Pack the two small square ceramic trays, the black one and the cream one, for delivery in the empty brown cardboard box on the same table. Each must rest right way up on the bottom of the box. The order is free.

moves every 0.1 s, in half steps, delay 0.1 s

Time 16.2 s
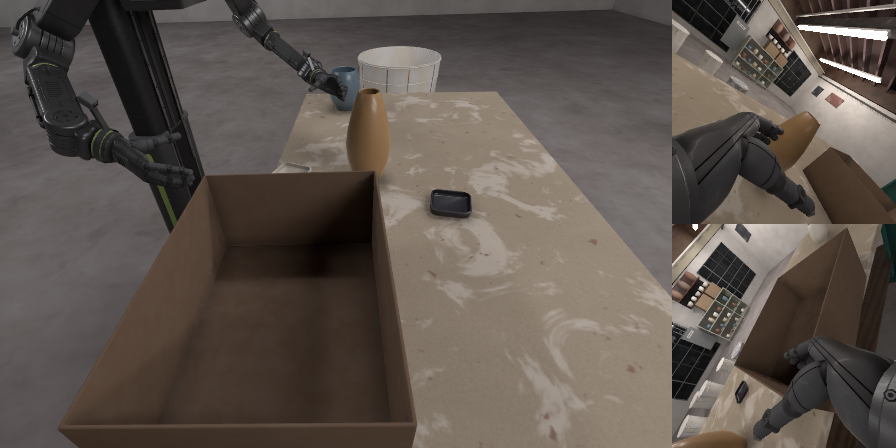C538 R422580406587514547538540417081t513490603i518589604m503590605r489590602l476588586e339540466 L490591531481509402402498519081t513510603i518411604m503411605r489410602l476412586e423553614

hold
R507496504499496502500t500506501i500494501m500494500r500494500l500496502
R518492510498490506500t500511501i500489501m500488500r500488500l500491504
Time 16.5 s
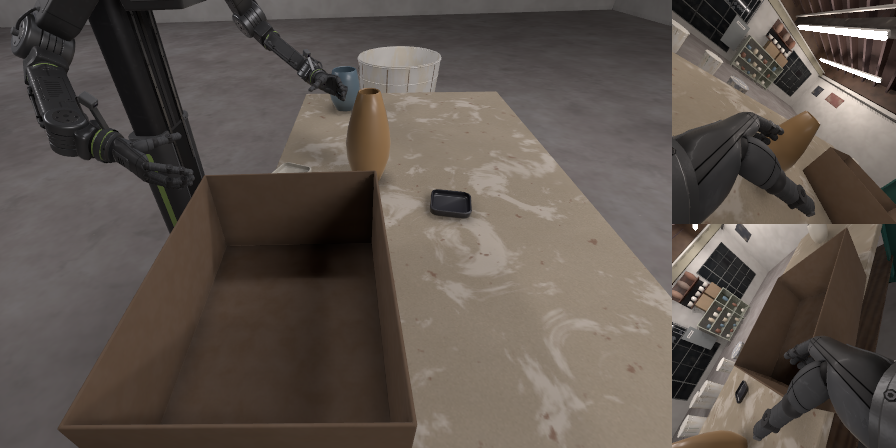C538 R422580407587515547538540417081t513490603i518589604m503589605r489590602l476588586e339540466 L490591531481509402402499519081t513510603i518411604m503411605r489410602l476412586e423553614

R535486516499480512500t500512501i500487501m500488500r500488500
R549480524499472516500t500512500i500489500m500488500r500489500l500495502
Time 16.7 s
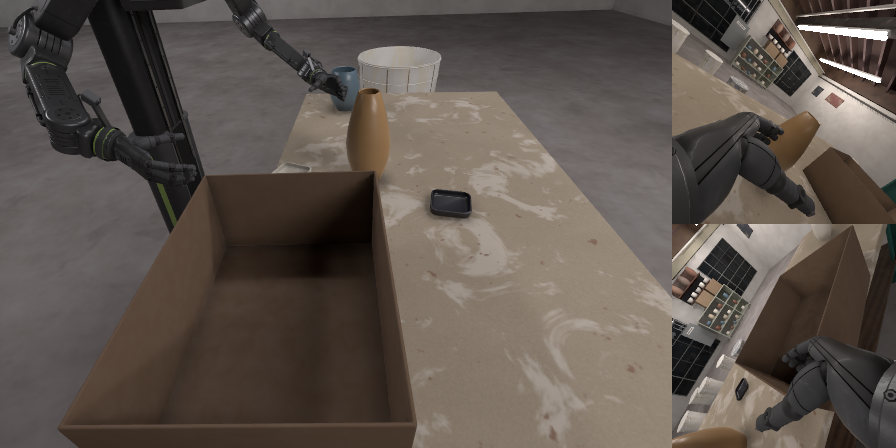C538 R424579408585516550540541418070t513498605i518580606m503581605r489581602l476581589e338540464 L490591531481509402402499519081t513510603i518411604m503411605r489410602l476412586e423553614

R560474529497466519500t500512500i500489500m500488500r500488500l501493502
R566470535495462521500t500512500i500490500m500488500r500488500l501488502e501474413
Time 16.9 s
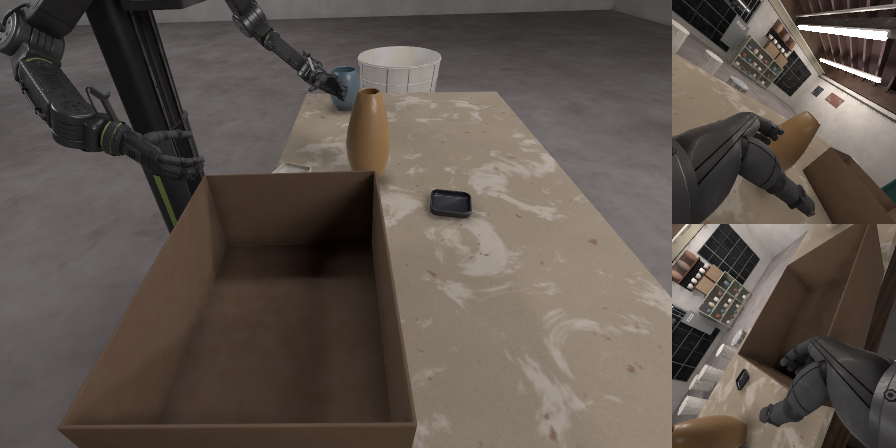C538 R428578410580521557545543422056t513505605i518573606m503574605r490574602l476579590e337537459 L490591531481509402402499519081t513510603i518411604m503411605r489410602l476412586e423553614

R569470537494458523500t500512500i500489500m500488500r500488500l500485501e517492417
R571470538493458524500t500510500i500489500m500489500r500490500l500487500e535512427
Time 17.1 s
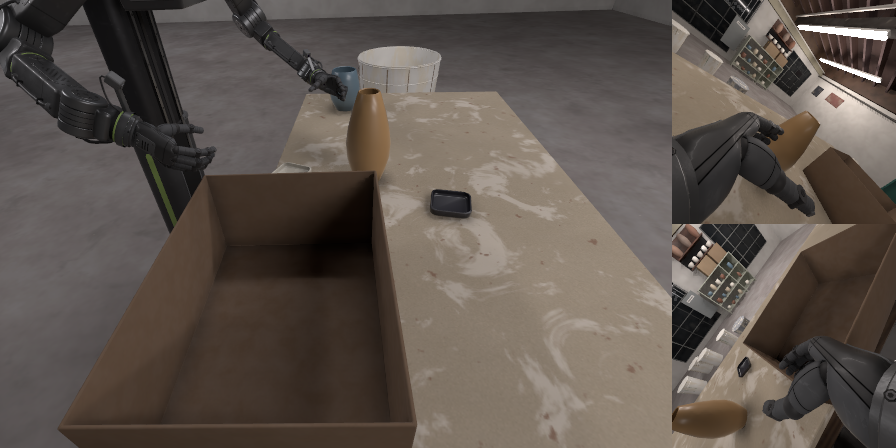C538 R434575413571526565551545427041t513512605i518566606m503566605r490566602l477570592e336535452 L490591531481509402402499519081t513510603i518411604m503411605r489410602l476412586e423553614

R573470538491458523500t500503500i500494500m500495500r500495500l500495500e547522431
R573470538490460522500t500503500i500496500m500497500r500497500l500496500e554516421
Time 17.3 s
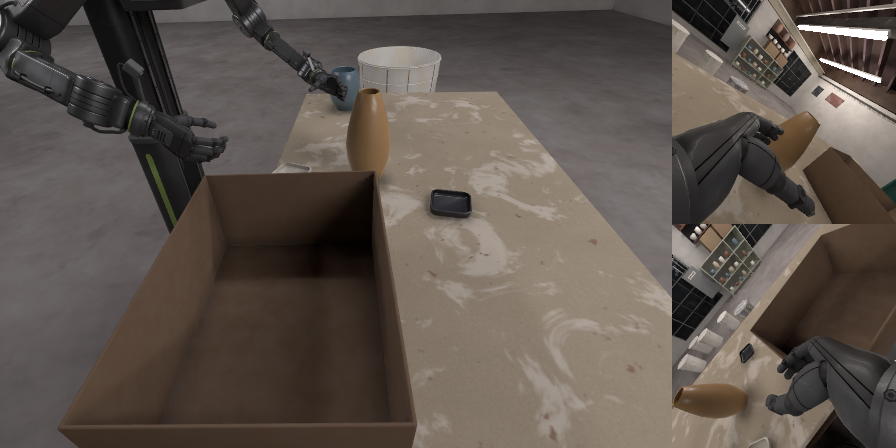C538 R439573417560532573557547433028t513518605i518559606m503559605r490560602l477562591e339535445 L490591531481509402402498519081t513510603i518411604m503411605r489410602l476412586e423553614

R575476543487460523500t500503499i500496499m500498499
R577480550484460523500t501514497i500492498m500495499l500498500
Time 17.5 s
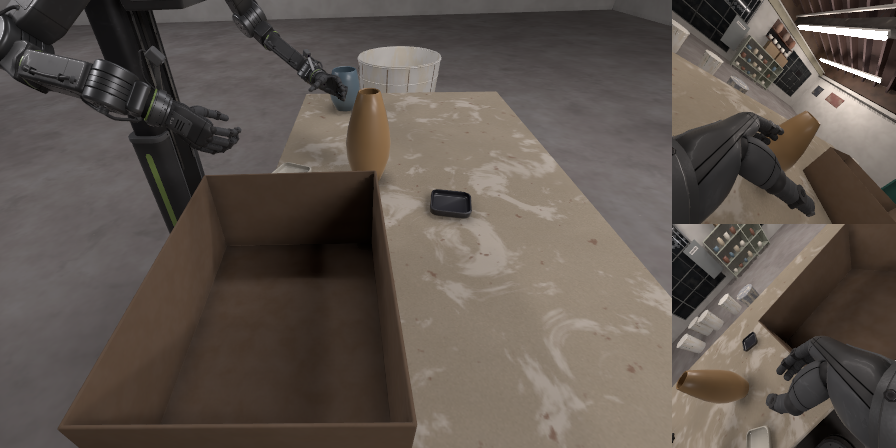C538 R446571420548538579562549438026t513519605i518557606m503558605r490559602l477560592e343537439 L490591531481509402402498519081t513510603i518411604m503411605r489410602l476412586e423553614

R579490561481462521500t500503500i500499500m500499500
R580500571477464520500t500498501i500503501
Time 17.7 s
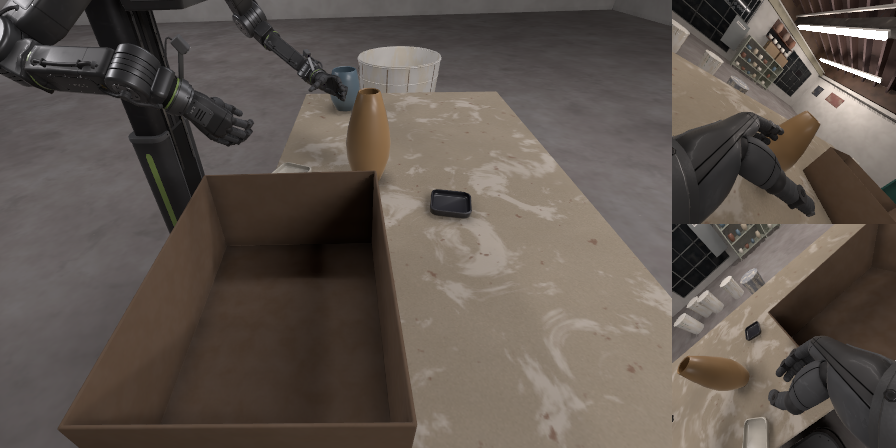C538 R452570425535545582565551444015t513526603i518553604m503555605r490558602l477559591e348537430 L490591531481509402402498519081t513510603i518411604m503411605r489410602l476412586e423553614

R580516586470468519500
R577530596467474516500m500501500e604500428
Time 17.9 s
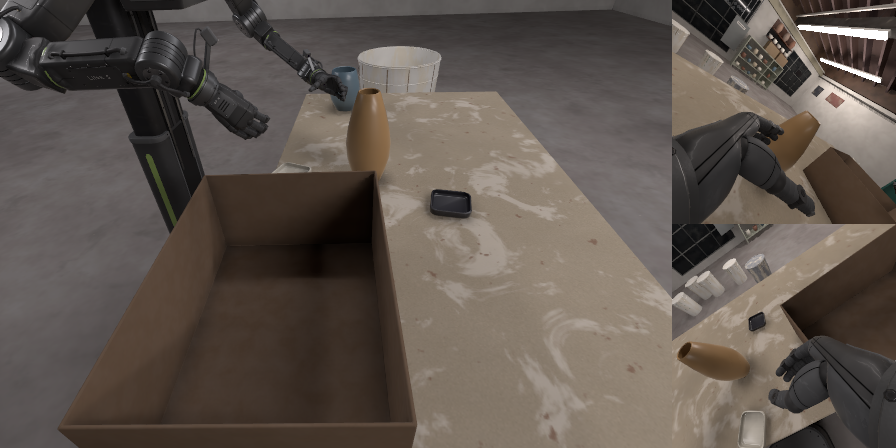C538 R459571431524552582568551447020t513523604i518556605m503556605r490558602l477559592e356536422 L491591531481509402402498519081t513510603i518411604m503411605r489410602l476412586e423553614

R570544603465480512500
R562556605463486509500
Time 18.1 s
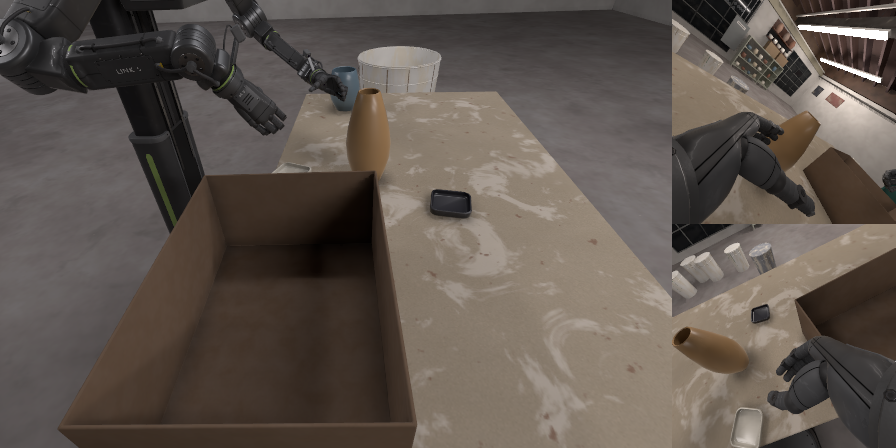C538 R466574439514561578569550448022t513522605i518557606m503557605r490558602l477559592e364536415 L491591531481509402402498519081t513510603i518411604m503411605r489410602l476412586e423553614

R553566606463492504500
R548574607464498502500
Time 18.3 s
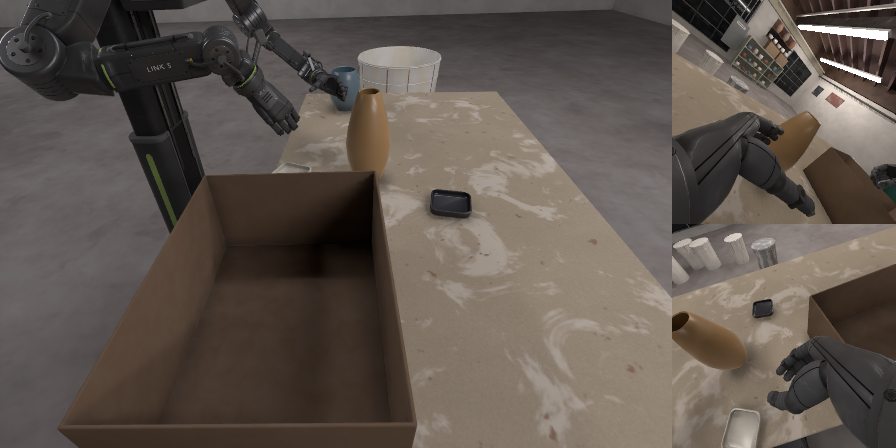C538 R471580448509570571570546446023t513522605i518557606m503557605r490558602l477559592e374539413 L491591531481509402402498519081t513510603i518411604m503411605r489410602l476412586e423553614

R540578609464500500500
R534582610463502497500
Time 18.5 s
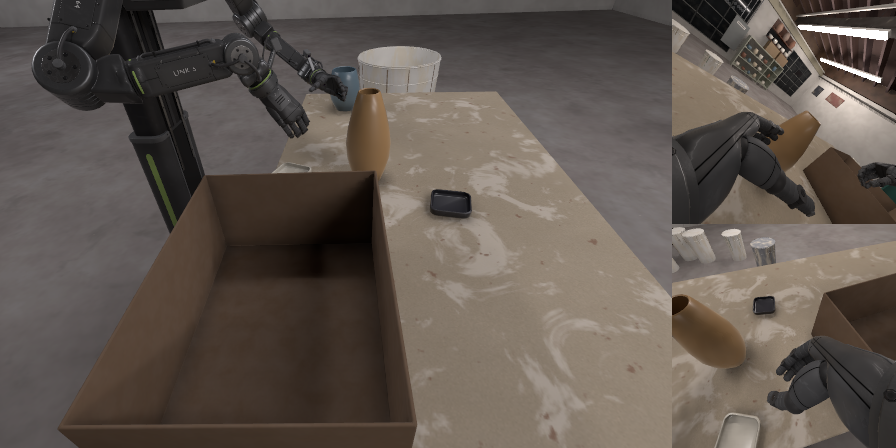C538 R475587456508577563570541441023t513522605i518557606m503557605r490558602l477559592e381545416 L491591531481509402402498519081t513510603i518411604m503411605r489410602l476412586e423553614

R526584612462502496500
R516584615460498495500e530572627
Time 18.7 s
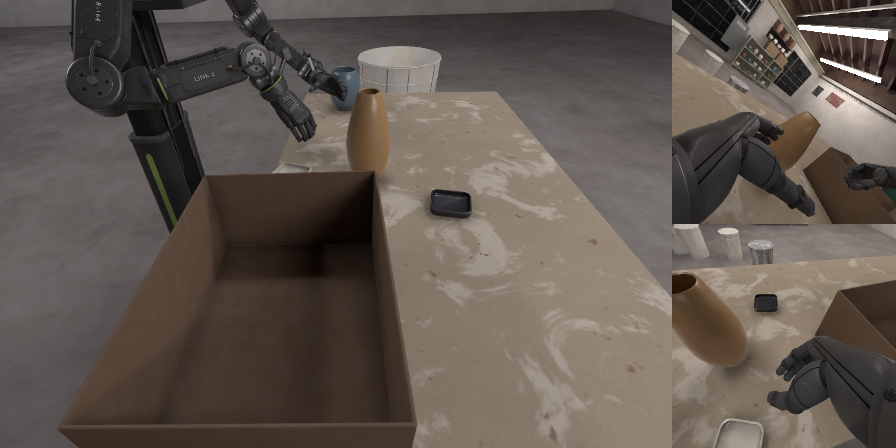C538 R478594465509584554570533437023t513522605i518557606m503557605r490558602l477559592e386553424 L491591531481509402402498519081t513510603i518411604m503411605r489410602l476412586e423553614

R503582613457494492500
R487576605456490490500
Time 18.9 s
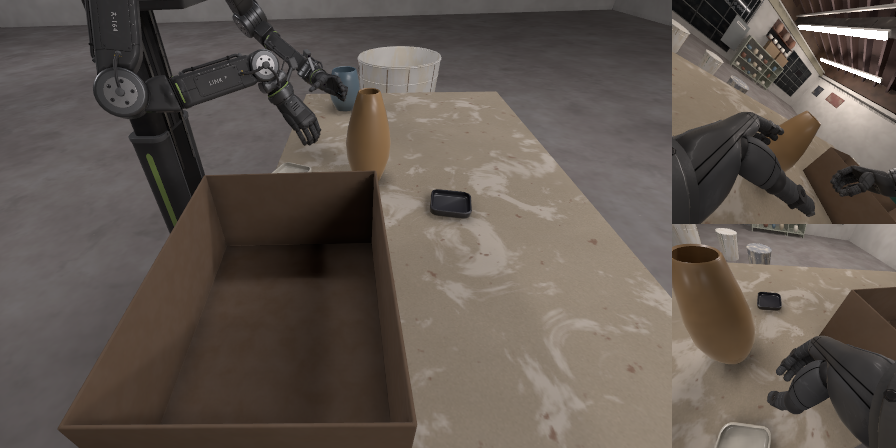C538 R479602474510589544571525434023t513522605i518557606m503557605r490558602l477559592e389559434 L491591531481509402402498519081t513510603i518411604m503411605r489410602l476412586e423553614

R470568593456486487500
R453556579459482486500
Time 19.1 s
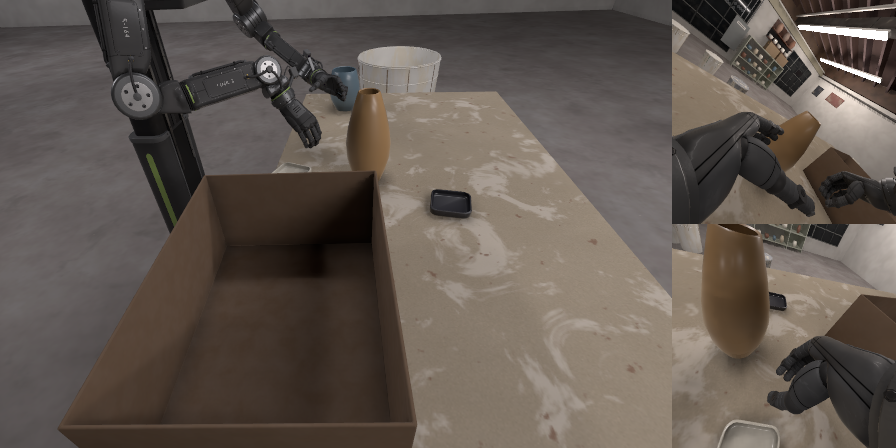C538 R479608482511594531573513433023t513522605i518557606m503557605r490558602l477559592e390563444 L491591531481509402402498519081t513510603i518411604m503411605r489410602l476412586e423553614

R439544565461478483500
R426532549465474481500
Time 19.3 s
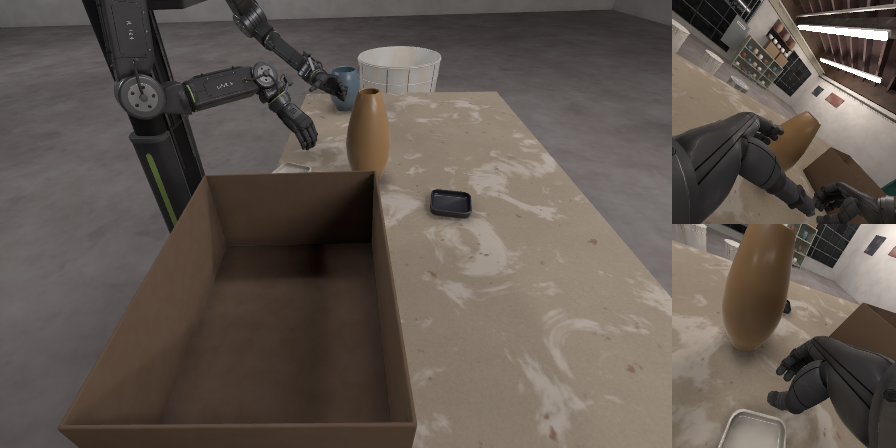C538 R475613488514597520577502436023t513522605i518557606m503557605r490558602l477559592e389565450 L491591531481509402402498519081t513510603i518411604m503411605r489410602l476412586e423553614

R416528538467472480500e449490497
R409526528470470480500e446486483
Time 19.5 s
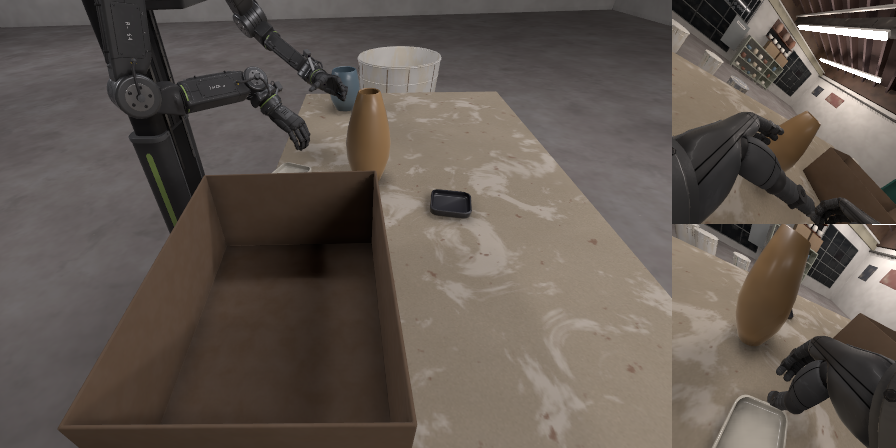C538 R468616492518598511582491443023t513522605i518557606m503557605r490558602l477559592e385565452 L491591531481509402402498519081t513510603i518411604m503411605r489410602l476412586e423553614

R408532522471470478500e450484481
R408540518474472478500e456484482
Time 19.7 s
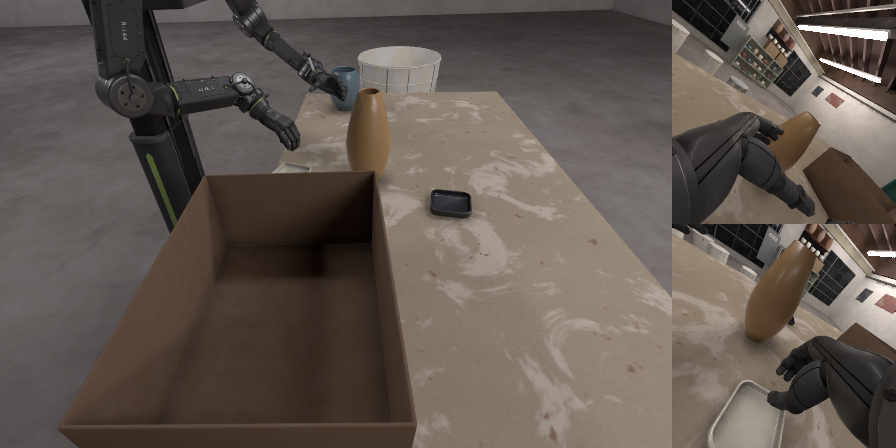C538 R461618494524597503585481452023t513522605i518557606m503557605r490558602l477559592e380563451 L491591531481509402402498519081t513510603i518411604m503411605r489410602l476412586e423553614

R418544517479474478500
R433544513485478483500
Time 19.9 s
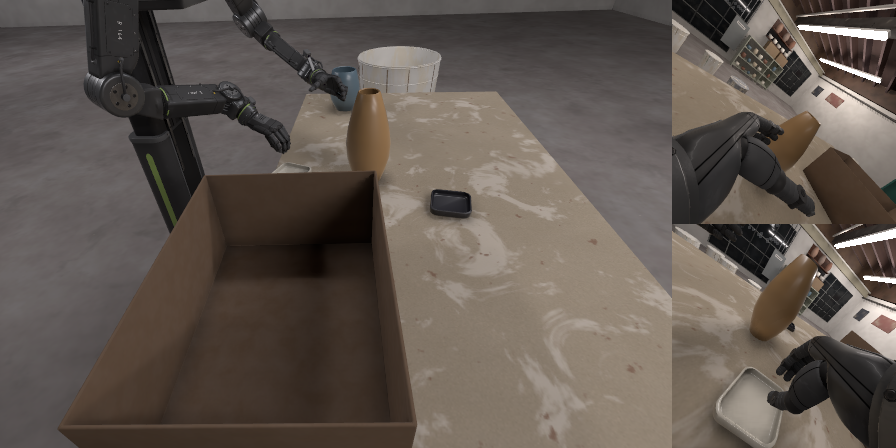C538 R453622496530595498587472461023t513522605i518557606m503557605r490558602l477559592e376562450 L491591531481509402402498519081t513510603i518411604m503411605r489410602l476412586e423553614

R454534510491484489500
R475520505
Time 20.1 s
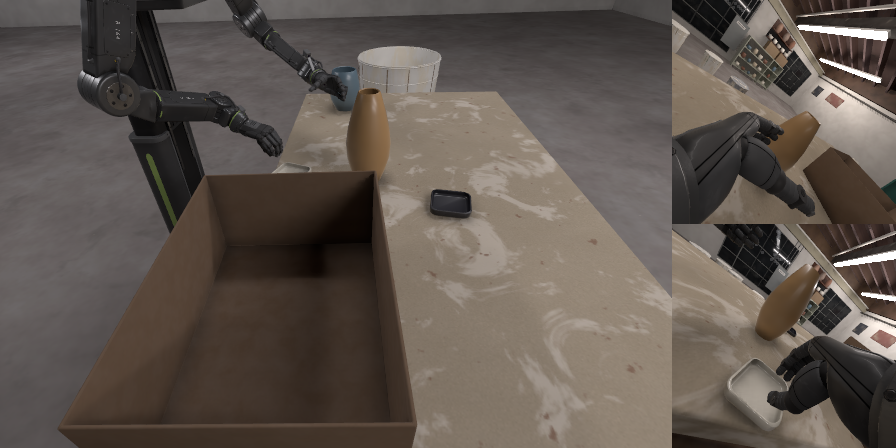C538 R448626497535593496588465468023t513522605i518557606m503557605r490558602l477559592e374561449 L491591531481509402402498519081t513510603i518411604m503411605r489410602l476412586e423553614

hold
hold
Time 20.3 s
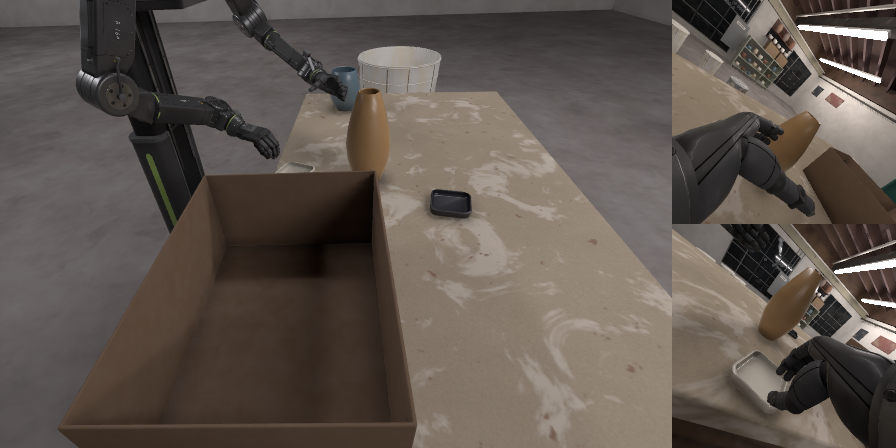C538 R446627497537593495588464470023t513522605i518557606m503557605r490558602l477559592e373561449 L491591531481509402402498519081t513510603i518411604m503411605r489410602l476412586e423553614

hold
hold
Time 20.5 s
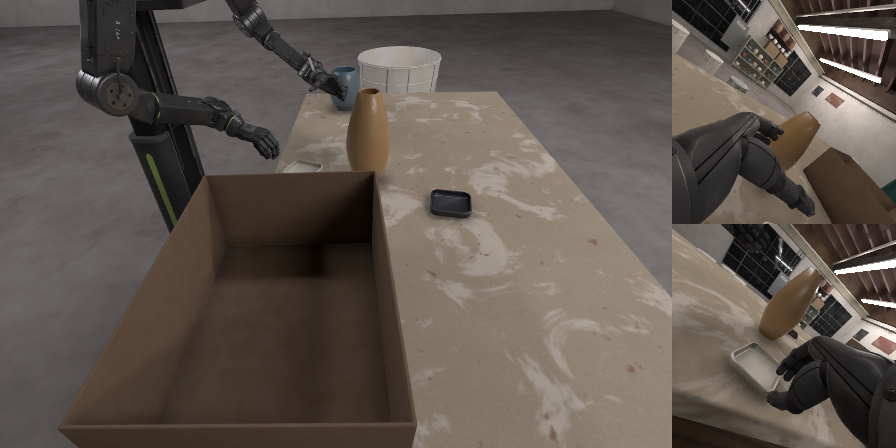C538 R446627497537593496588464470023t513522605i518557606m503557605r490558602l477559592e373561449 L491591531481509402402498519081t513510603i518411604m503411605r489410602l476412586e423553614

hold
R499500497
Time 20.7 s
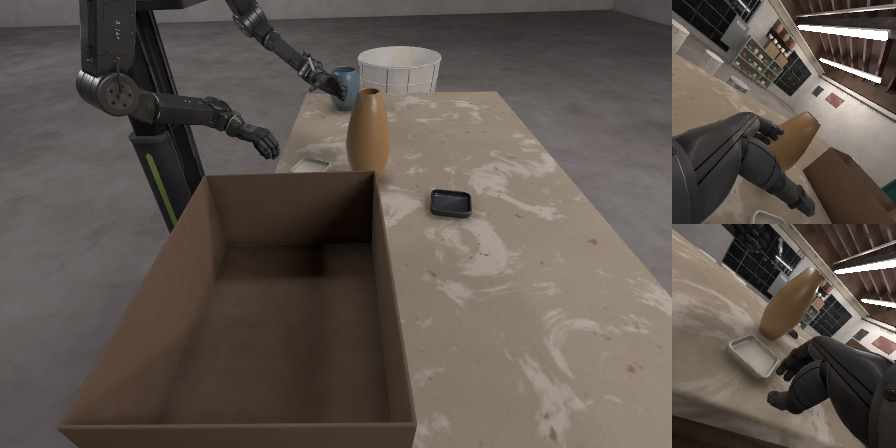C538 R446627497537593496588464470023t513522605i518557606m503557605r490558602l477559592e373561449 L491591531481509402402498519081t513510603i518411604m503411605r489410602l476412586e423553614

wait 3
R515502506
R535506516498500499500
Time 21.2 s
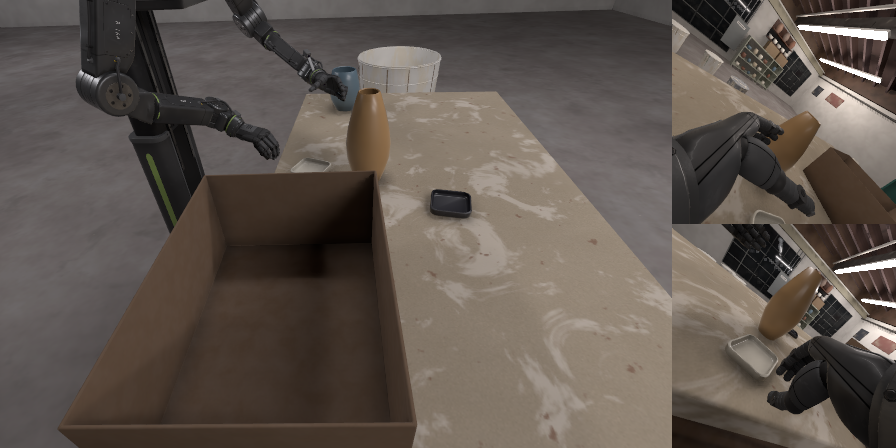C538 R446627497537593496588464470023t513522605i518557606m503557605r490558602l477559592e373561449 L491591531481509402402498519081t513510603i518411604m503411605r489410602l476412586e423553614

R557514527
R571518534
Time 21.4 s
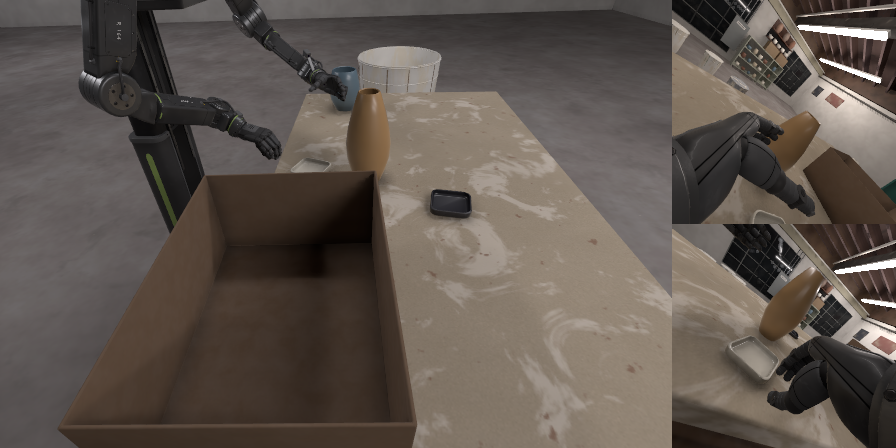C538 R449628498537593495588464470023t513522605i518557606m503557605r490558602l477559592e375562450 L490591531481509402402498519081t513510603i518411604m503411605r489410602l476412586e423553614

R573526535
R565534532501500498500
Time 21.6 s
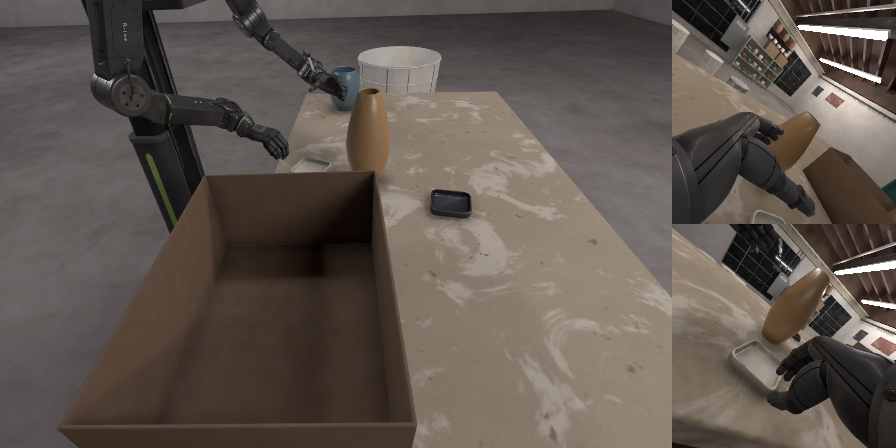C538 R455630501537593495588463470023t513522605i518557606m503557605r490558602l477559592e379564454 L491591531481509402402498519081t513510603i518411604m503411605r489410602l476412586e423553614

R546542521
R528544512
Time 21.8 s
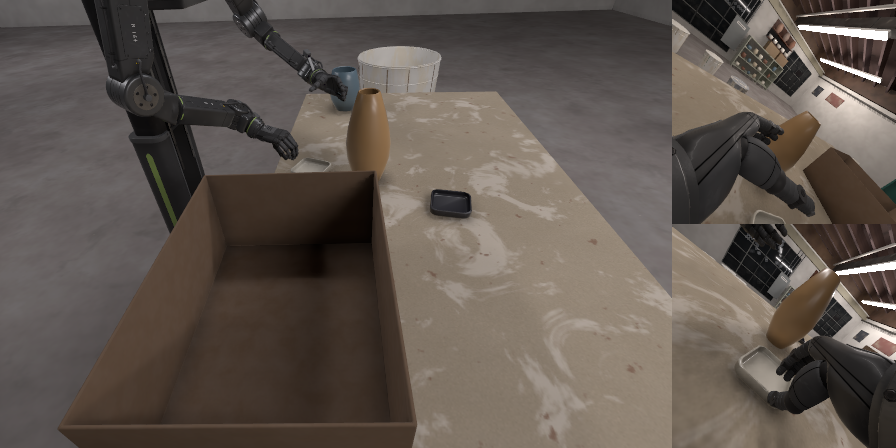C538 R461633504537593495588463470023t513522605i518557606m503557605r490558602l477559592e384566459 L491591531481509402402498519081t513510603i518411604m503411605r489410602l476412586e423553614

R513538506
R504530501
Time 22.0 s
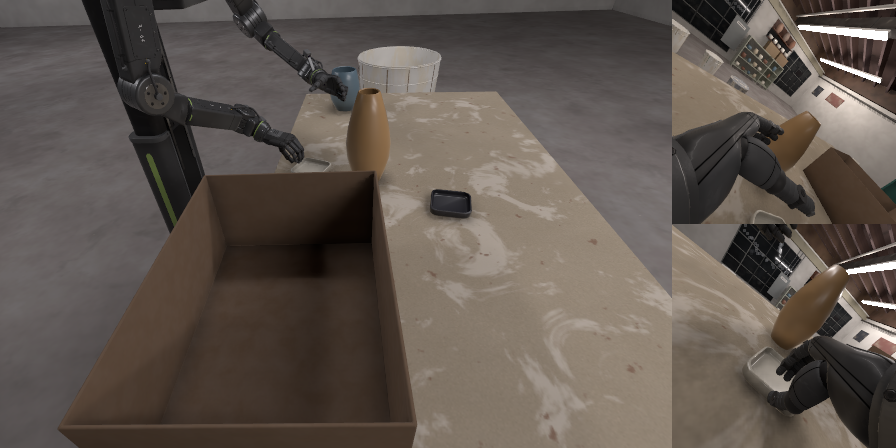C538 R464637505538592495588462470023t513522605i518557606m503557605r490558602l477559592e388566462 L491591531481509402402498519081t513510603i518411604m503411605r489410602l476412586e423553614

R500518500
hold
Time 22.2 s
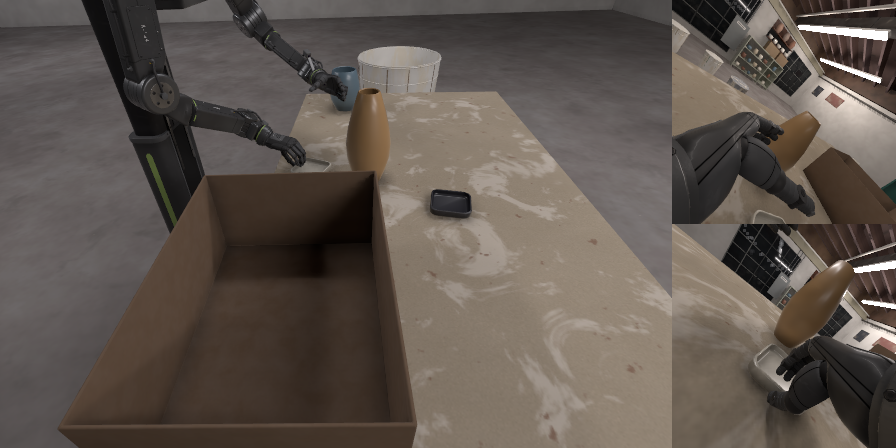C538 R465640506538592495588462470023t513522605i518557606m503557605r490558602l477559592e390567464 L491591531481509402402498519081t513510603i518411604m503411605r489410602l476412586e423553614

hold
Rt500503500i500496500m500498500r500497500l500497500
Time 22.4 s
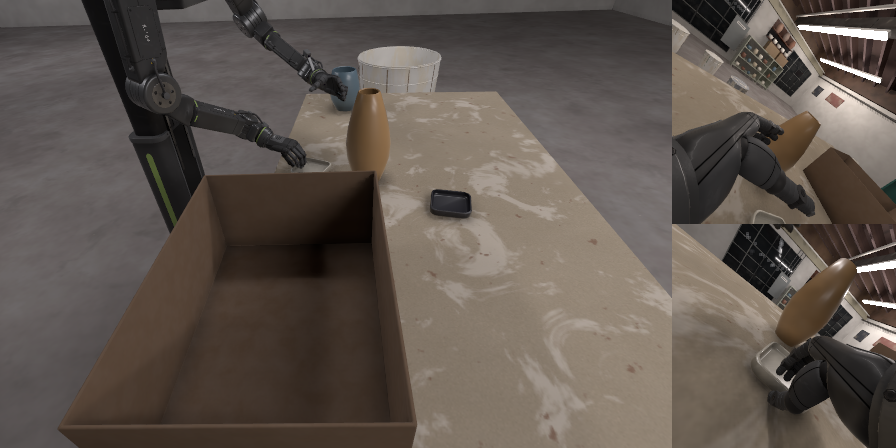C538 R465640506538593495588463470022t513522605i518557606m503557605r490558602l477559592e390567464 L491591531481509402402498519081t513510603i518411604m503411605r489410602l476412586e423553614

Rt500505500i500494500m500495500r500495500l500495500
Rt500505500i500493500r500495500l500495500
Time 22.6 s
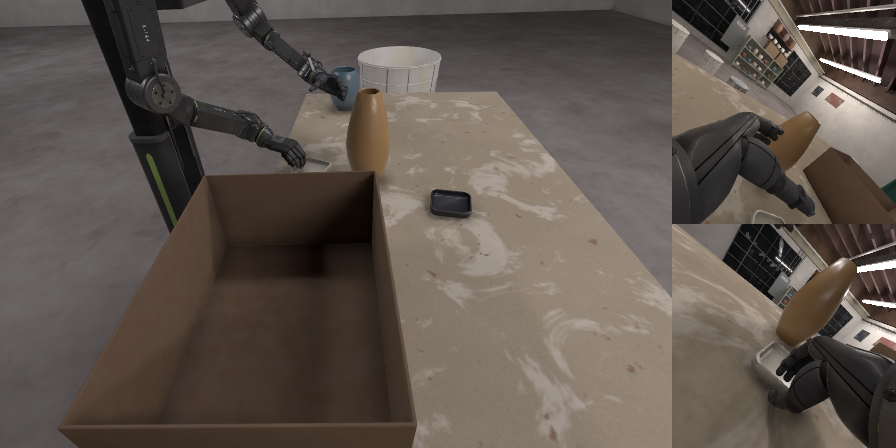C538 R465641506538593495588463470019t513524605i518555606m503556605r490556602l477557592e390567464 L491591531481509402402498519081t513510603i518411604m503411605r489410602l476412586e423553614

R498500499t500505500i500493499m500495500r500494500l500495500
Rt500505500i500493499m500495500r500494500l500495500
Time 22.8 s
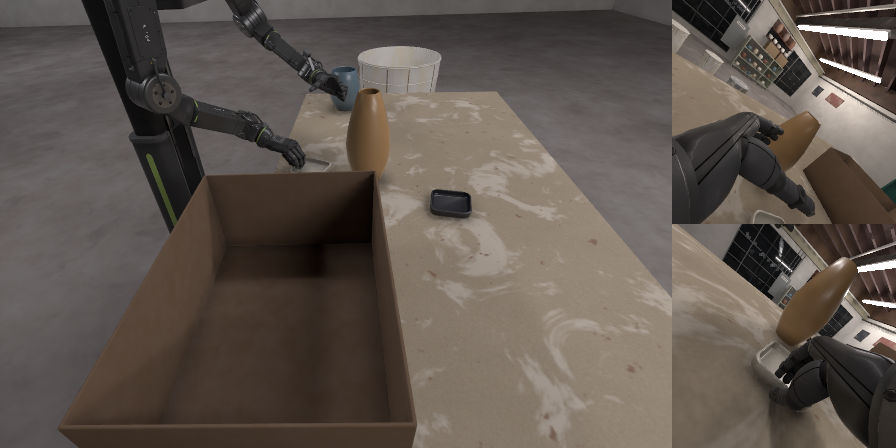C538 R465641506537593495588463470012t513527605i518550606m503552605r490553602l477554592e390567464 L491591531481509402402498519081t513510603i518411604m503411605r489410602l476412586e423553614

Rt500505500i500494500m500495500r500494500l500495500
Rt500499500i500495500m500495500r500494500l500495500
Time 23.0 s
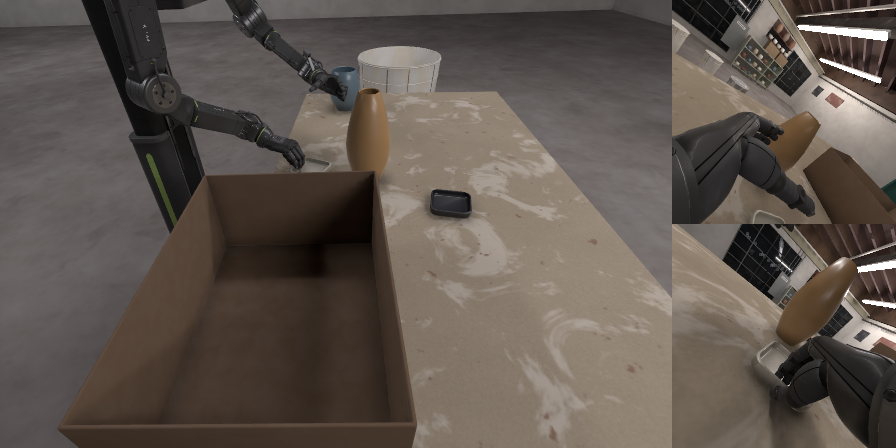C538 R465641506538593495588463470007t513529605i518546605m503549605r489549602l477551592e390567464 L491591531481509402402498519081t513510603i518411604m503411605r489410602l476412586e423553614

Ri500501499m500495500r500494500l500495500
Ri500501499m500495500l500495500
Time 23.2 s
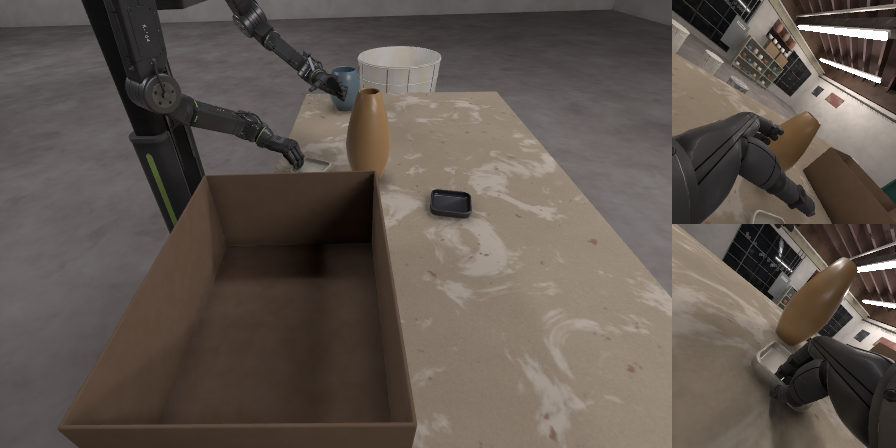C538 R465641506538593495588463470005t513528605i518546606m503546605r489545603l477548592e390567464 L491591531481509402402498519081t513510603i518411604m503411605r489410602l476412586e423553614

Rt500511497i499493498m500499499r500495500l500494500
Rt503527489i499484495m500496497r500499500l500497500
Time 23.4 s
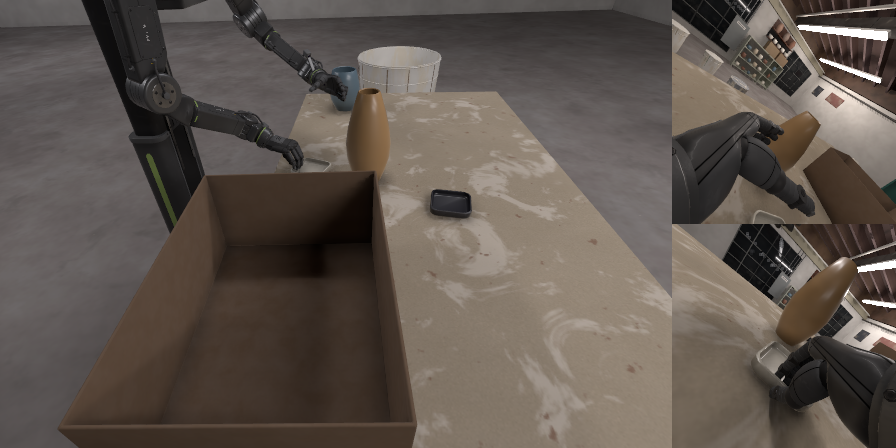C538 R465641506538593495588463470005t513528605i518547605m503544605r489542603l476544592e390567464 L491591531481509402402498519081t513510603i518411604m503411605r489410602l476412586e423553614

Rt505538478i498477489m501492494r500497499l501497500
Rt505538476i496476487m501491494r502492496
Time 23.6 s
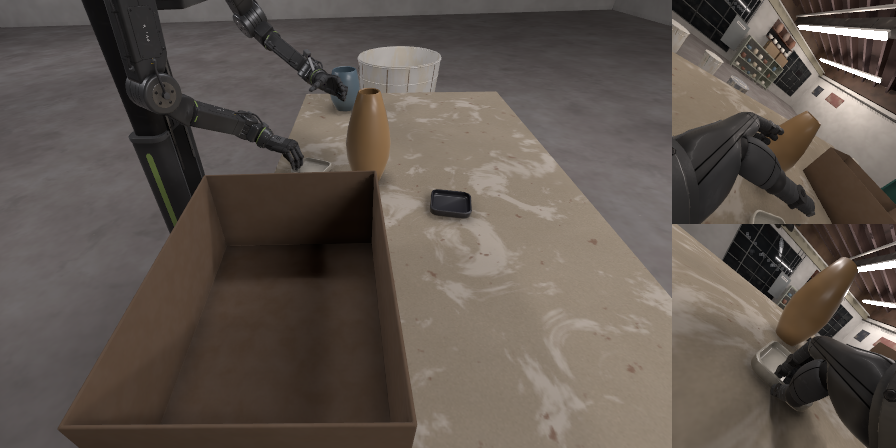C538 R465641506537593495588463470000t514531604i521545606m503544604r489542603l476542592e390567464 L491591531481509402402498519081t513510603i518411604m503411605r489410602l476412586e423553614

Ri494475486m501491494l501497499
Ri496474486l501497499
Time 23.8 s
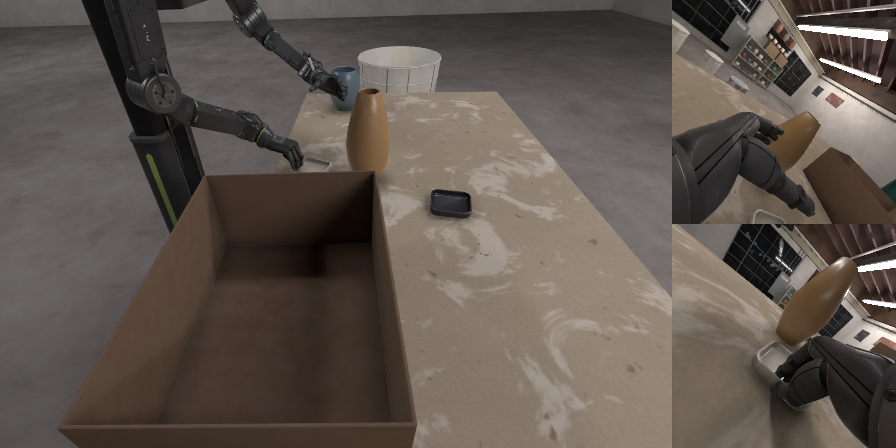C538 R465641506537593495588463470000t514533604i518545606m504543604r490540602l477541592e390567464 L491591531481509402402498519081t513510603i518411604m503411605r489410602l476412586e423553614

Ri497473485m499491495r501495497
Rr500497498
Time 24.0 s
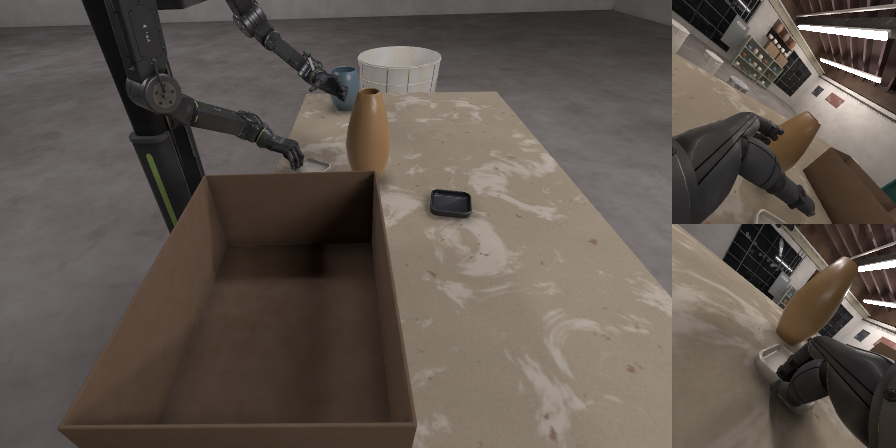C538 R465641506537593495588463470000t516533604i518545606m506543603r490538602l477539591e390567464 L491591531481509402402498519081t513510603i518411604m503411605r489410602l476412586e423553614

hold
Rt502536477m502493496
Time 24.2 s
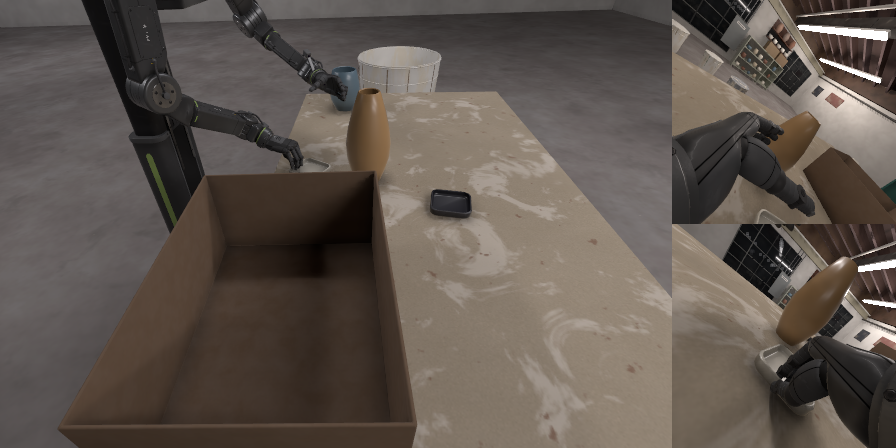C538 R465641506537593495588463470000t515533604i518546606m502542603r490538601l478539591e390567464 L491591531481509402402498519081t513510603i518411604m503411605r489410602l476412586e423553614

hold
hold
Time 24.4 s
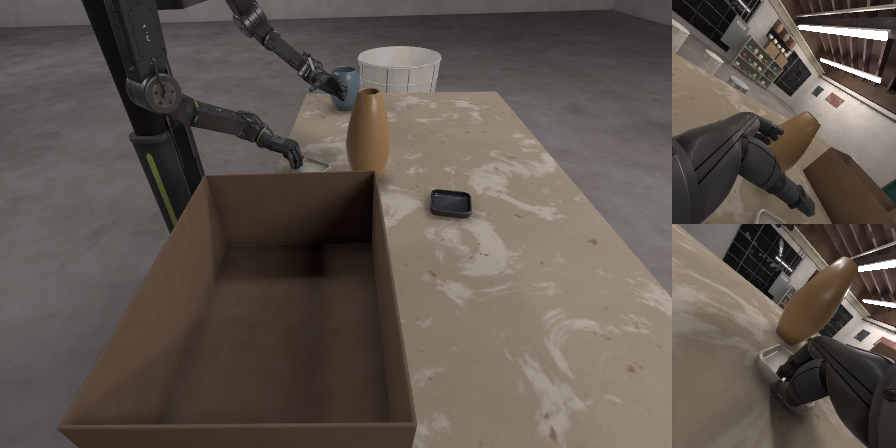C538 R465641506537593495588463470000t515533604i518546606m504542604r490539601l478539591e390567464 L491591531481509402402498519081t513510603i518411604m503411605r489410602l476412586e423553614

hold
R497496501
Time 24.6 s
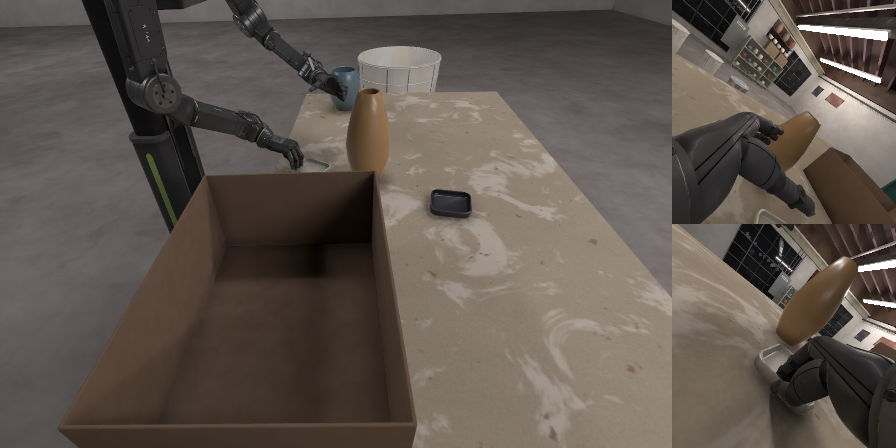C538 R465641506537593495588463470000t515533604i518546606m506543604r490539601l478539591e390567464 L491591531481509402402498519081t513510603i518411604m503411605r489410602l476412586e423553614

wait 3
R498484496t501536478i497472484m498493497
R498466492
